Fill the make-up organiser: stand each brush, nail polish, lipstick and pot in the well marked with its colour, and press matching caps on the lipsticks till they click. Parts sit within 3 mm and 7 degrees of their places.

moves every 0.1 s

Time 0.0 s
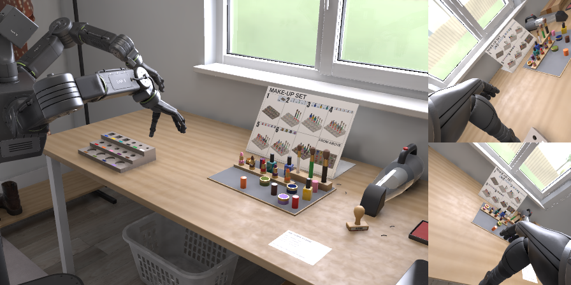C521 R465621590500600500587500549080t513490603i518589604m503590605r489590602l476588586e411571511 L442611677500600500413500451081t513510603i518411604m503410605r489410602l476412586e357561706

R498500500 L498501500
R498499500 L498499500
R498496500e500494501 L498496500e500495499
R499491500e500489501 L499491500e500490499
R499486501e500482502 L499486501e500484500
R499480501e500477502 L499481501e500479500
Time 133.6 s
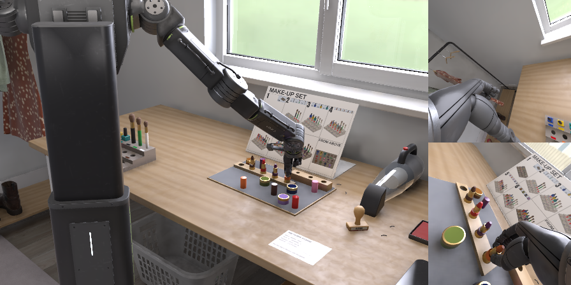C521 R570673624500600500519500598008t513530604i520551605m506550605r492533554l483533548e511584580 L382539710500600500512500401081t513510603i518411604m503410605r489410602l476412586e318488639

Rt501510497l500500498
Rm499495498r500500498
R496496499r500500498l500500498
R496488499
R496476499m500496499r500500498l500500498
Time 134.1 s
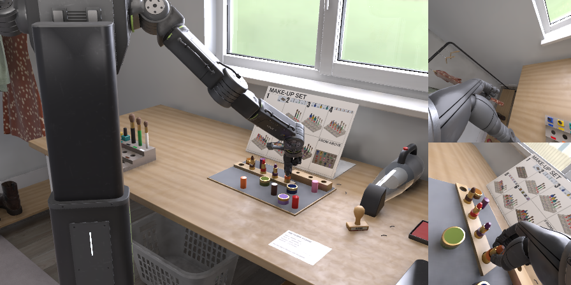C521 R570672624500600500519500598008t513529604i520551605m505549605r492533551l482533546e511583579 L382539710500600500512500401081t513510603i518411604m503410605r489410602l476412586e318488639

R489463501500499500500
R479453503500497500500r500500498l500501498e511465464
R463451507500495500500
R448453511501493501500e505461464
R436459515501491501500m500496498r499501499l500501499e497474469
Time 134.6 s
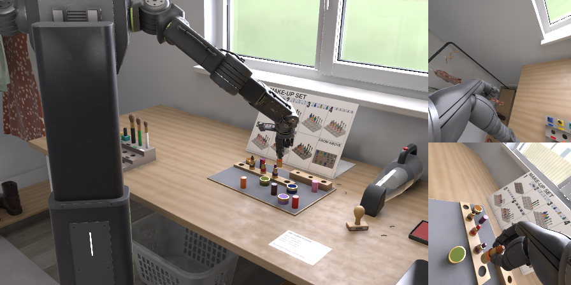C521 R562656626501600499515501599008t513529604i520551605m505549605r492533548l482534543e512570561 L382539710500600500512500401081t513510603i518411604m503410605r489410602l476412586e318488639

R430465517501490501500e489488475
R428470518501490501500e482503480
R428474519501490501500e476517486
R428478520501489501500r500501499e470529492
R427481521501488501500e465539498
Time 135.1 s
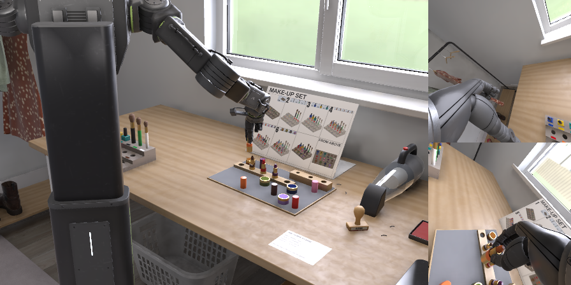C521 R536644634500600500502500600008t513529604i520551605m505549605r491534547l482535543e503568549 L382539710500600500512500401081t513510603i518411604m503410605r489410602l476412586e319488639

R427483522500488500500e463544505
R426485523500488500500e471539510
R426487524500488500500e481531514
R426489524500487501500e491525517
R426491524500487501500
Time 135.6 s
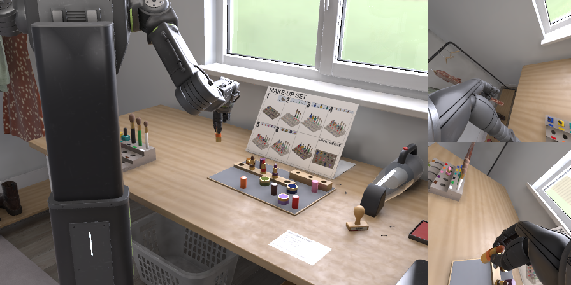C521 R505638644501600500484501599008t513529604i520551605m505549605r492535547l482535543e489580548 L381539710500600500512500401081t513510603i518411604m503410605r489410602l476412586e319488639

R426493524500486501500
R426494525500486501500
R426496526501486501500
R426497527501486500500e503529541
R427498528501486500500
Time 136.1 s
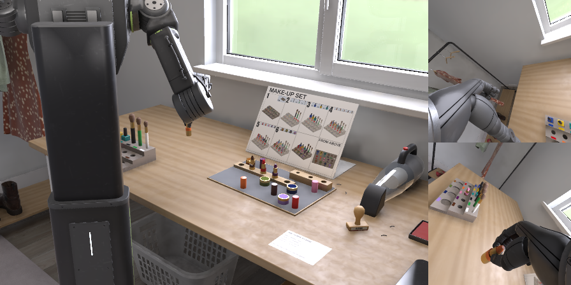C521 R477636655500600500467500594008t513529604i520551605m505549605r492535547l482535543e486589555 L382539710500600500512500401081t513510603i518411604m503410605r489410602l476412586e319488639

R427499528500486500500
R427500529500486501500
R427502529500486501500
R428504530500486501500e480532560
R428505531500486500500
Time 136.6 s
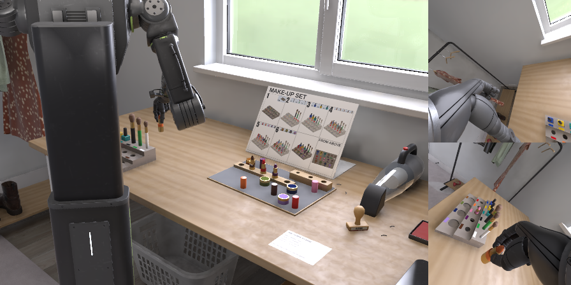C521 R450636666500600500450500587008t513529604i520551605m505549605r492535547l482535543e481600571 L382539710500600500512500401081t513510603i518411604m503410605r489410602l476412586e319488639

R428506532500487500500
R428508534500487500500e483519568
R429510535501487500500e485514570
R431513536501488500500e490508574
R433515536501488501500e485504572
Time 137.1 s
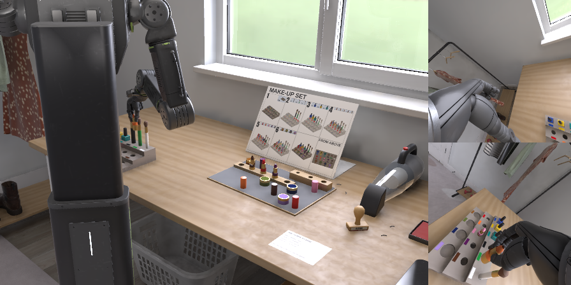C521 R426639679501600500438500578008t513529604i520551605m505549605r492535547l482535543e472608594 L382539710500600500512500401081t513510603i518411604m503410605r489410602l476412586e319488639

R434518537500489501500t500510497i499494498r500501500e486499575
R436521539500490501500e486493577
R439526540500490500500e485487578
R444531541501491500500e484481577
R454537539501493500500e480479569
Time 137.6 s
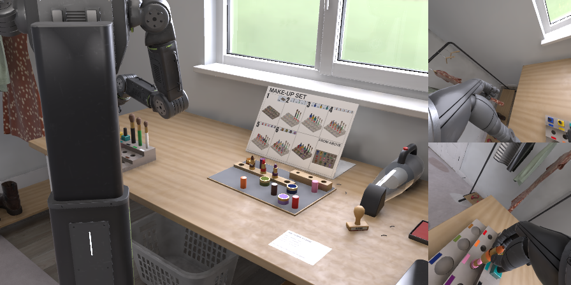C521 R399649696501600500427501568008t512529604i520551605m505549605r492536547l482535543e465606620 L381539710500600500512500401081t513510603i518411604m503410605r489410602l476412586e319488639

R464542534501495501500
R477542524500497501500
R487539514
R494528506
R498516501501500500500
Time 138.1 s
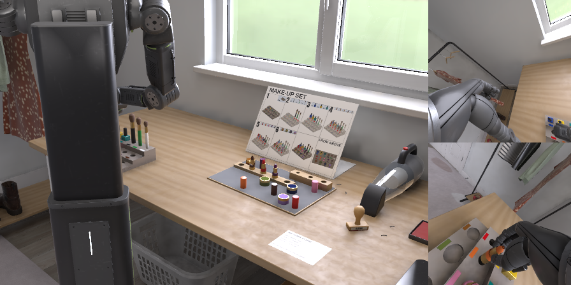C521 R391663704500600499424500565008t512529604i520551605m505549605r492536547l482535543e457602633 L382539710500600500512500401081t513510603i518411604m503410605r489410602l476412586e319488639

hold
hold
hold
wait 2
R501501498501500502500
R503501498502500504500
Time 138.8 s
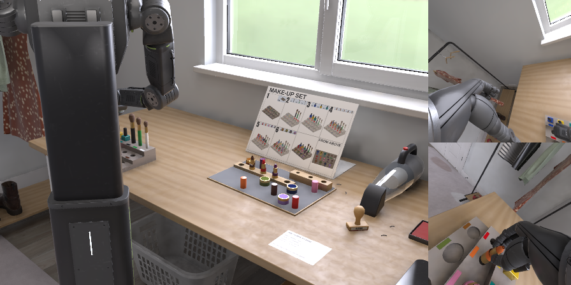C521 R391664704500600500424500565008t512529604i520551605m505549605r492536547l482535543e456602633 L382539710500600500512500401081t513510603i518411604m503410605r489410602l476412586e319488639

R503503498501500504500
R501504498501500503500
R500506498
R499507498
R499507497
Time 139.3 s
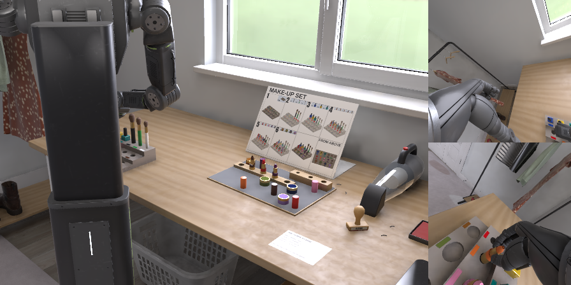C521 R392665704496600502424496565008t512529604i520551605m505549605r492536547l482535543e457602632 L382539710500600500512500401081t513510603i518411604m503410605r489410602l476412586e319488639

R498507497t502510497
R499507497
R499507498
R499507498
R499506497
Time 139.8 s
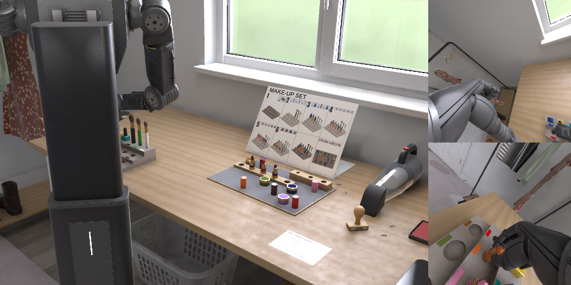C521 R392668704496600502424496565008t512529604i520551605m505549605r492536547l482535543e456602633 L382539710500600500512500401081t513510603i518411604m503410605r489410602l476412586e319488639

R499504497
hold
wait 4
R499500497
R499500496
hold
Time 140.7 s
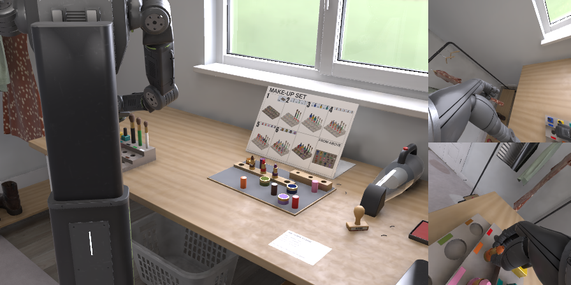C521 R392670704496600502424496565008t512529604i520551605m505549605r492536547l482535543e455602633 L382539710500600500512500401081t513510603i518411604m503410605r489410602l476412586e319488639

hold
hold
R499501497t501507498i499495499m500497499
Rt500502500i500498500m500499500
Rt500499500i500501500m500501500
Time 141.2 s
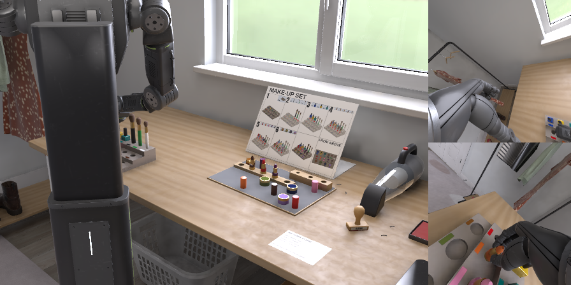C521 R392670704496600502424496565009t512529605i521551605m505550605r492536547l482535543e455602633 L382539710500600500512500401081t513510603i518411604m503410605r489410602l476412586e319488639

Rt500499500m500501500
Rt500499500i500502500m500502500
Rt500498500i500503500m500503500
Rt500494500i500506500m500506500r500499501l500499501
R499500498t500492500i500506500m500507500r500498503
Rr500499505l500498504
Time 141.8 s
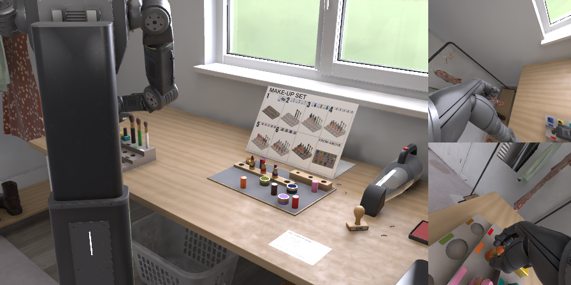C521 R392670704496600502424496565019t512524605i521556605m505555605r492535548l482535543e455602633 L382539710500600500512500401081t513510603i518411604m503410605r489410602l476412586e319488639

Ri499502500m500503500r500499504
R499498497
R499490498r500500502l501500504
R500479498t501500500r500500502
R500465498
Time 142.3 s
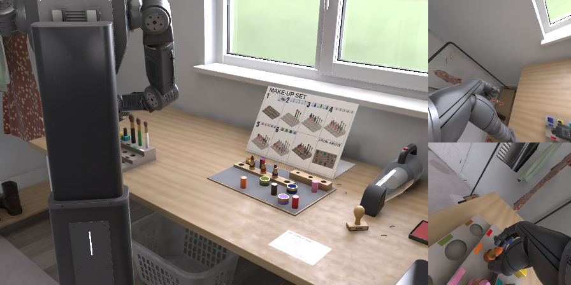C521 R392669704496600502424496565027t512519605i520559605m505559605r492534553l482533548e456602632 L382539710500600500512500401081t513510603i518411604m503410605r489410602l476412586e319488639

R500453498r500500502l500500501
R504443496e523495508
R510439495500501500500e529493509
R523440490
R537445486499502500500
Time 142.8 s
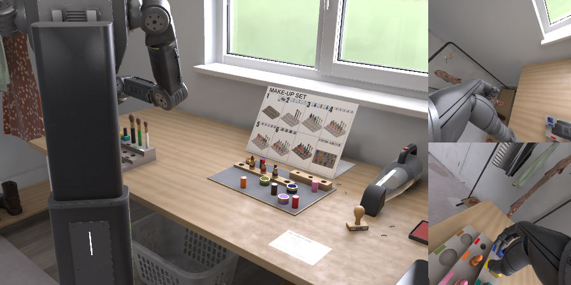C521 R395647703496600502425495566027t513519605i520559605m505559605r492534555l482533550e465602632 L381539710500600500512500401081t513510603i518411604m503410605r489410602l476412586e319488639

R550454481499503499500
R559463478499503499500
R564472477499503499500
R568479476499504499500
R569485476499504499500
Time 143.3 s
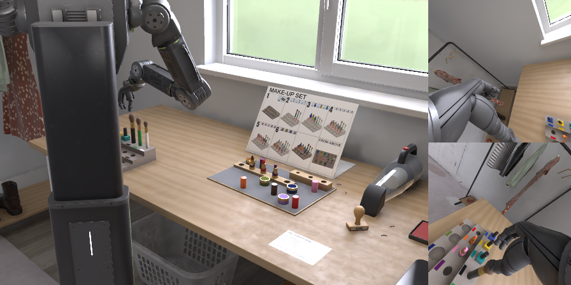C521 R417633696496600502428496569027t513519605i520559605m505559605r492534555l482533550e486599625 L382539710500600500512500401081t513510603i518411604m503410605r489410602l476412586e319488639

R570489475499504499500
R571492475499504499500
R572495475499505499500
R572498475500505499500
R572500475500505499500e550454468
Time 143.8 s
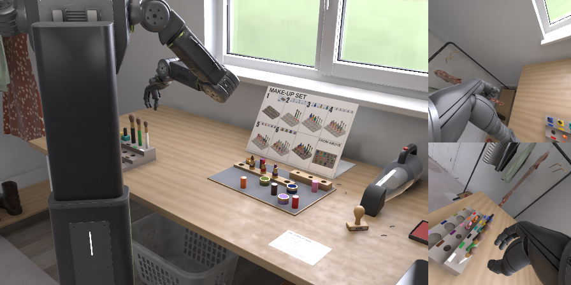C521 R445629687496600502433496574027t513519605i520559605m505559605r492534555l482533550e509588611 L382539710500600500512500401081t513510603i518411604m503410605r489410602l476412586e319488639

R571503475499505498500
R571505474499505498500
R571506474499505498500
R570507473499505499500e531442479
R569509474500506499500
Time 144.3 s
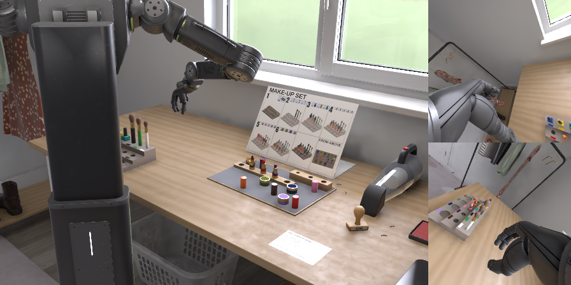C521 R470631679497600501437498578027t513519605i520559605m505559605r492534555l482533550e526567597 L382539710500600500512500401081t513510603i518411604m503410605r489410602l476412586e319488639

R569511474500506499500
R569514474500506498500e507474478
R570516475500506498500e497496473
R570518474500506498500e488515469
R569521473500505499500e484525472
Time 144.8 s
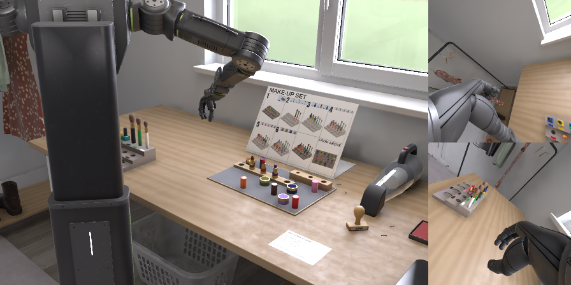C521 R500636669498600501443499582027t513519605i520559605m505559605r492534555l482533550e527558583 L382539710500600500512500401081t513510603i518411604m503410605r489410602l476412586e318488639

R568524472500505499500e484528481
R566527472500505499500
R564531473
R561535473499504499500
R555539474499504499500
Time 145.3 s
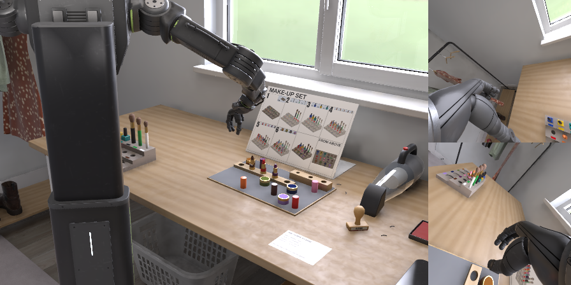C521 R526646660499600500448499585027t513519605i520559605m505559605r492534555l482533550e521568575 L382539710500600500512500401081t513510603i518411604m503410605r489410602l476412586e318488639

R548542476
R535542481500503499500
R523539486
R511528491
hold
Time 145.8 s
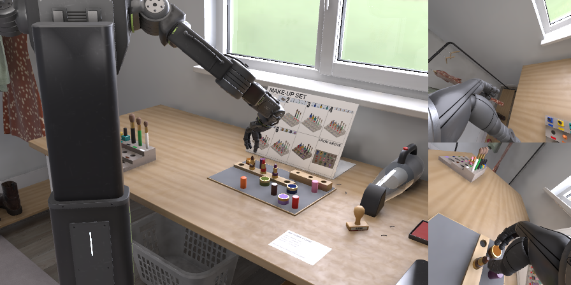C521 R540661653499600500451499587027t513519605i520559605m505559605r492534555l482533550e516578580 L382539710500600500512500401081t513510603i518411604m503410605r489410602l476412586e318488639

hold
hold
hold
hold
R498510498
R497520498
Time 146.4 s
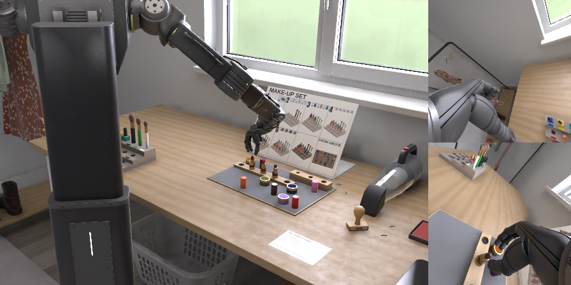C521 R541663653500600500451500587027t513519605i520559605m505559605r492534555l482533550e515579581 L382539710500600500512500401081t513510603i518411604m503410605r489410602l476412586e318488639

R496527498
R496527498
R496519498
hold
hold
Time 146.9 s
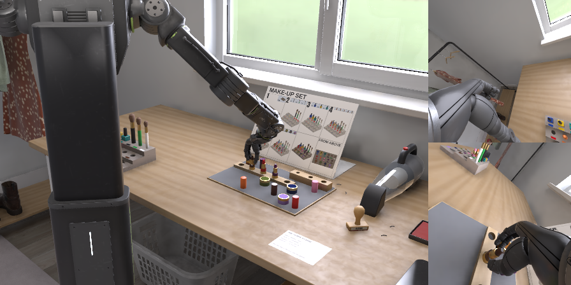C521 R540672653500600500451500587027t513519605i520559605m505559605r492534555l482533550e512585587 L382539710500600500512500401081t513510603i518411604m503410605r489410602l476412586e318488639

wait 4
R498499499
hold
R498499499
hold
hold
Rt500506500i500495500m500495500
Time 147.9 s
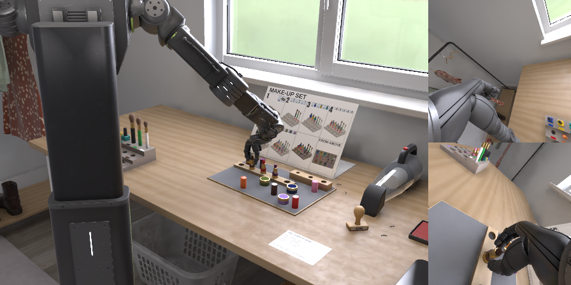C521 R540673653500600500451500587027t513519605i520559605m505559605r492534555l482533550e512585587 L382539710500600500512500401081t513510603i518411604m503410605r489410602l476412586e318488639

R498500499
Rt500506500i500495500m500495500
Rt500506500i500494500m500495500
Rt500505500i500495500m500495500
Rt500505500i500494500m500495500
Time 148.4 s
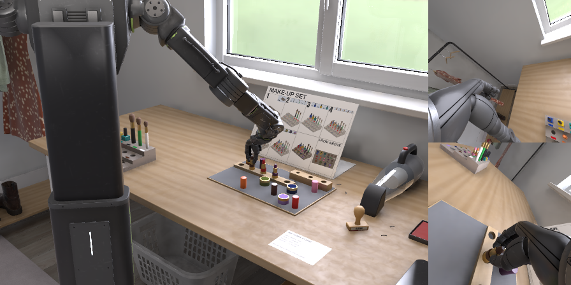C521 R540673653500600500451500587011t513527605i520552606m505551605r492534555l482533550e512585588 L382539710500600500512500401081t513510603i518411604m503410605r489410602l476412586e318488639

Rt500501500i500499500m500495500
Rt500503499i500498499m500499499
Rt500508498i499496499m500498499
Rt501512496i499495498m500498498r500500498l500500498
Rt501511497m500497499
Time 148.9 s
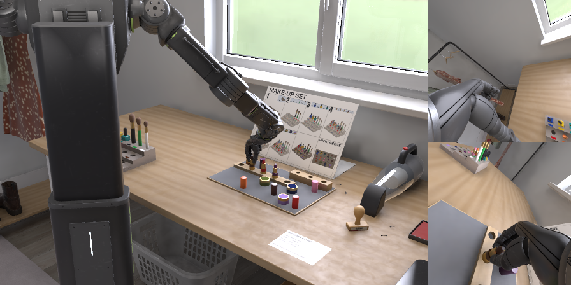C521 R540673653500600500451500587009t512529605i520551606m505550605r492534554l482533549e512585588 L382539710500600500512500401081t513510603i518411604m503410605r489410602l476412586e318488639

Ri499494498m500496498r500500497l501500498
Rt501509497l501500498
Rr500500498
R497497498
R498488498r500500498l500500498
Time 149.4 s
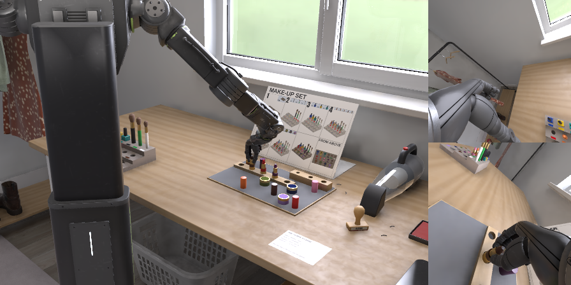C521 R540673653500600500451500587009t512529605i520551606m506549605r492534551l483533547e512585588 L382539710500600500512500401081t513510603i518411604m503410605r489410602l476412586e318488639

R497477498
R491463500e515478490
R481454502
R466450505500501500500t502510497r500501499l500501499
R452451507t502511497i499493498m499495498
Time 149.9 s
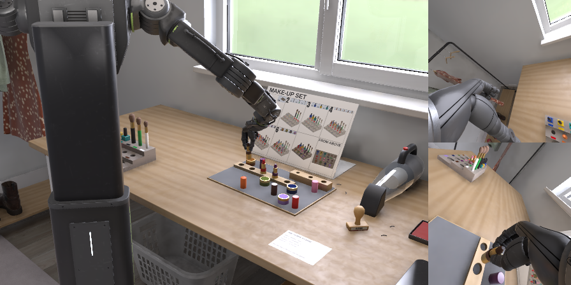C521 R535658655501600500451501587008t513529605i520551606m506549605r492534549l482534545e517576578 L382539710500600500512500401081t513510603i518411604m503410605r489410602l476412586e318488639

R440456510500501501500t502512496r500501498l500501499
R433461510l500501499
R429467511500501501500l500501499e509485501
R427471511i498492497r499501499l500501499e505495505
R426474512501502501500e501505508
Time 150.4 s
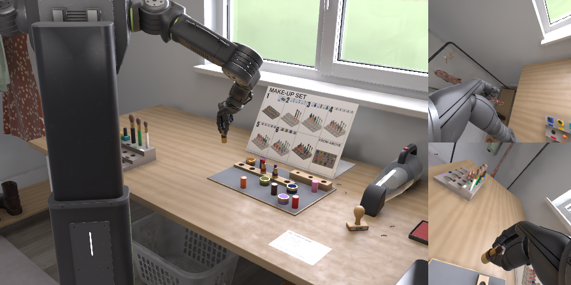C521 R510644659501600499453501588008t513529604i520551606m505549605r492535547l482535543e521565572 L382539710500600500512500401081t513510603i518411604m503410605r489410602l476412586e319488639

R426476513501502501500e496516511
R425478513501502501500
R425480513
R424483513501502501500e486535524
R424486513
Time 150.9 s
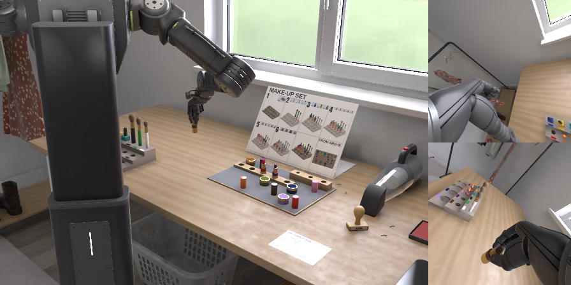C521 R482636665500600500455501589008t513529605i520551606m505548605r491535547l482535543e516574573 L382539710500600500512500401081t513510603i518411604m503410605r489410602l476412586e319488639

R424488513
R424491513500501500500
R424494513500502500500
R423498513
R423503513
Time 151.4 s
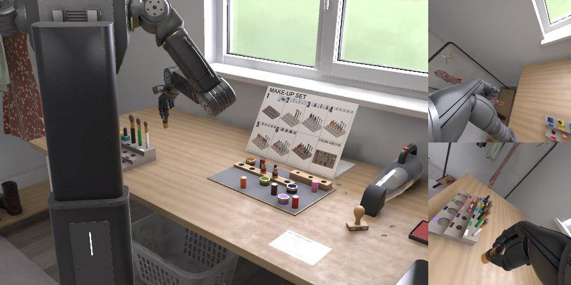C521 R454634671501600499457501590008t513529605i520551606m505548605r491535547l482535543e503592582 L382539710500600500512500401081t513510603i518411604m503410605r489410602l476412586e319488639

R423508513501501501500
R426517512
R430526511
R440537509
R452547506500501500500
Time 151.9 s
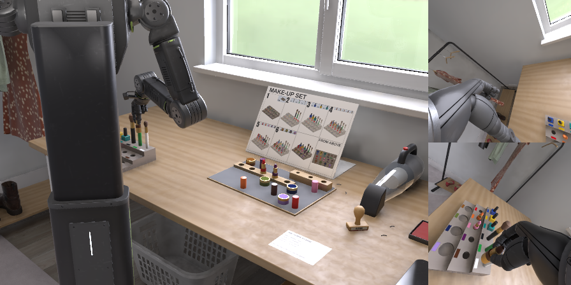C521 R429640676500600500458500591008t513529605i520551606m505548605r491535547l482535543e481605592 L381539710500600500512500401081t513510603i518411604m503410605r489410602l476412586e319488639

R469554503
R483557500
R493552499
R498544498
R500529498
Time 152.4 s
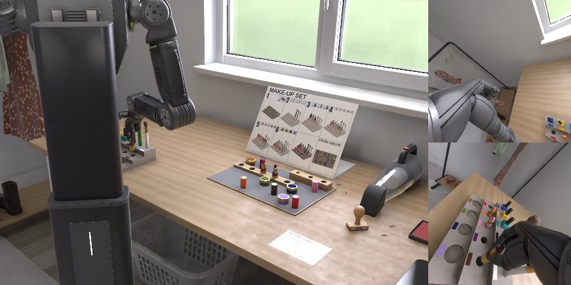C521 R421661677500600499459501591008t513529605i520551606m505548605r491535547l482535543e472608593 L382539710500600500512500401081t513510603i518411604m503410605r489410602l476412586e319488639

hold
R500507498
hold
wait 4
R499501498
hold
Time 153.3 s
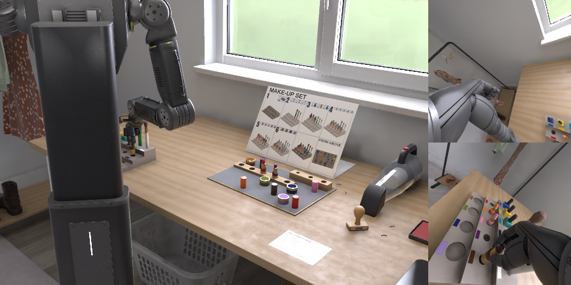C521 R421664677500600500459500591008t513529605i520551606m505548605r491535547l482535543e472608593 L382539710500600500512500401081t513510603i518411604m503410605r489410602l476412586e319488639

hold
R499501498501500501500
R500501498502500503500
R501502498503500504500
R501505498
R500507498
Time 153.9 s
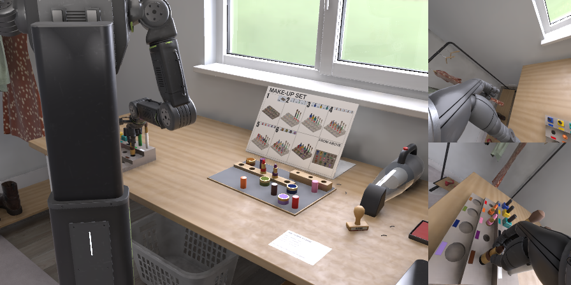C521 R422665677497600502459497591008t513529605i520551606m505548605r491535547l482535543e473608591 L382539710500600500512500401081t513510603i518411604m503410605r489410602l476412586e319488639

R499508498
R498508498
R498508498
R499508498
R499508498
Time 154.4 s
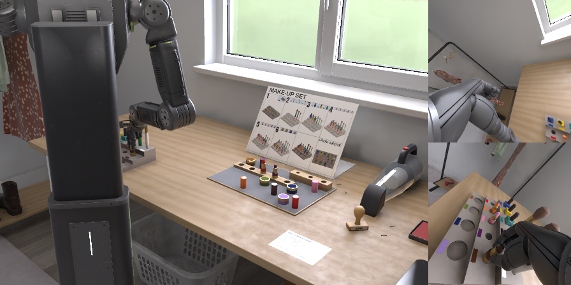C521 R422668677496600502459496591008t513529605i520551606m505548605r491535547l482535543e472608591 L382539710500600500512500401081t513510603i518411604m503410605r489410602l476412586e319488639

R499508499
R499508499
R499507499
hold
hold
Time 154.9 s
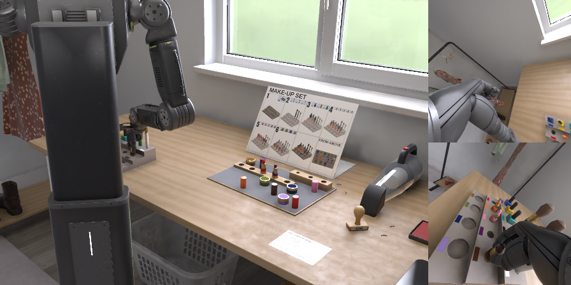C521 R422670677496600502459496591008t513529605i520551606m505548605r491535547l482535543e472608592 L382539710500600500512500401081t513510603i518411604m503410605r489410602l476412586e319488639

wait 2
R499501498t500506499i499495499m500498500
R499502498t499500500i500499500m500499500
Rt500499500i500501500m500501500
Rt500499500i500502500m500502500
Rt500498500i500503500m500503500
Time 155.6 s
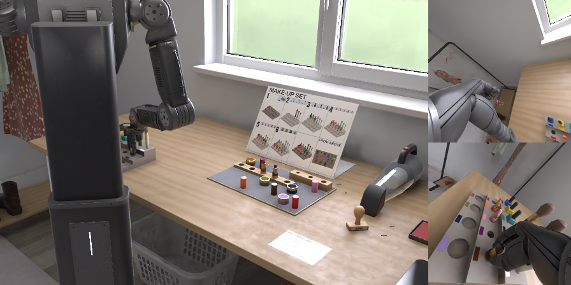C521 R422670677496600502459496591011t512527605i520552606m505549605r491535547l482535543e472608592 L382539710500600500512500401081t513510603i518411604m503410605r489410602l476412586e319488639

Rt500498500i500503500m500503500
Rt500492500i500507500m500508500r500500501l500498502
Rr500499505l500499502
Rt501495499m500506500l501498504
Ri500501499r500499503l500500503
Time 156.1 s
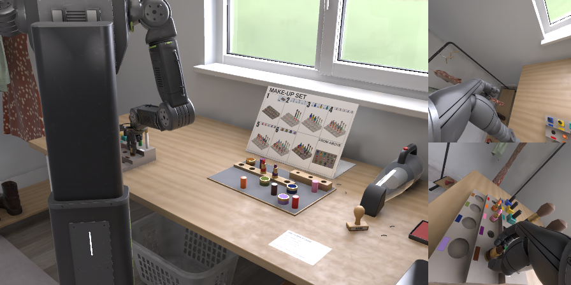C521 R422670677496600502459496591026t512520605i520559606m505558605r491534551l482534545e472608592 L382539710500600500512500401081t513510603i518411604m503410605r489410602l476412586e319488639

R499499498r500500502l500500502
R498491499r500500502l500500501
R498480499m501500500l500500501
R498466499r500500502l500500501
R499455498l500500501
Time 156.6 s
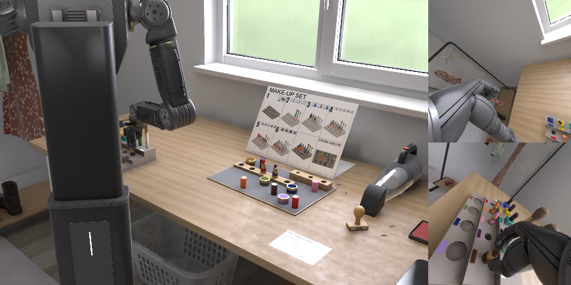C521 R422665677496600502459496591027t513519604i520559605m505559605r491534554l481534548e473608591 L382539710500600500512500401081t513510603i518411604m503410605r489410602l476412586e319488639

R501444499l501500501
R505438501
R517438504
R530442506l500500501
R545452506499501499500
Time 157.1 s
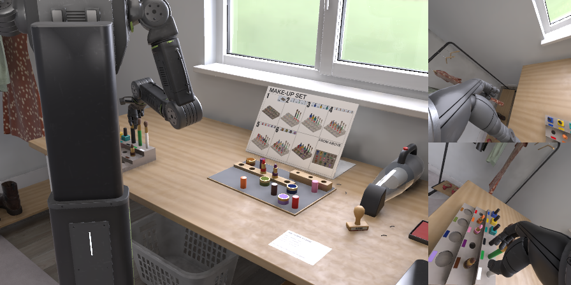C521 R426643678496600503460496591027t513519604i520559605m506559605r491534555l482533549e479606592 L381539710500600500512500401081t513510603i518411604m503410605r489410602l476412586e319488639

R557463503
R566474499l500499500
R571482496500501499500
R573490493e554466489
R574496490500501499500l501500500
